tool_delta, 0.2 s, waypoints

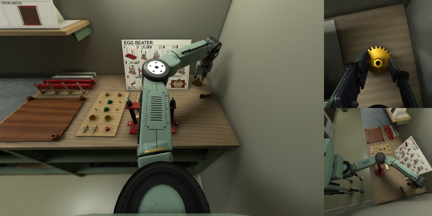R 260 425 663, 7 94 33, 98 0 -19, 40. Base. Head 0 48. Camera 474, 0 74 67, 100 0 0

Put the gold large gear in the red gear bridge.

R495500511500500500500 B500500500 E500500
